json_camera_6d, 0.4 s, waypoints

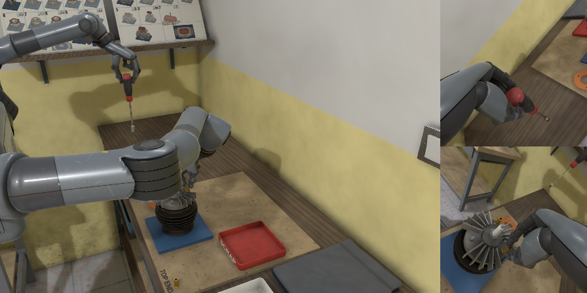R -96 107 1085, 1 90 44, -69 -31 65, 0, tips 16 36 123, 24 56 124, 6 45 64, -14 43 57. L -337 -245 1317, 1 90 43, -99 6 -10, 20, tips 17 -28 124, 25 -68 125, 6 -60 123, -14 -43 57. Base. Camera 738, -2 -90 -43
{"right": {"position": [-0.096, 0.107, 1.085], "rotation": [-0.724, 0.306, -0.619, -0.690, -0.312, 0.653], "gripper": 0.000, "thumb": [0.016, 0.036, 0.123], "index": [0.024, 0.056, 0.124], "middle": [0.006, 0.045, 0.064], "ring": [-0.014, 0.043, 0.057]}, "left": {"position": [-0.337, -0.245, 1.317], "rotation": [0.118, 0.429, -0.896, -0.993, 0.062, -0.101], "gripper": 0.020, "thumb": [0.017, -0.028, 0.124], "index": [0.025, -0.068, 0.125], "middle": [0.006, -0.060, 0.123], "ring": [-0.014, -0.043, 0.057]}, "base": [0.000, 0.000, 0.000]}

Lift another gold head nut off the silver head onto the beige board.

{"right": {"position": [-0.097, 0.106, 1.086], "rotation": [-0.409, 0.404, -0.819, -0.913, -0.171, 0.371], "gripper": 0.000, "thumb": [0.019, 0.046, 0.120], "index": [0.024, 0.047, 0.121], "middle": [0.006, 0.045, 0.064], "ring": [-0.013, 0.043, 0.057]}, "left": {"position": [-0.337, -0.246, 1.316], "rotation": [0.118, 0.429, -0.896, -0.993, 0.061, -0.101], "gripper": 0.005, "thumb": [0.020, -0.042, 0.120], "index": [0.024, -0.055, 0.121], "middle": [0.006, -0.059, 0.122], "ring": [-0.014, -0.043, 0.057]}, "base": [0.000, 0.000, 0.000]}
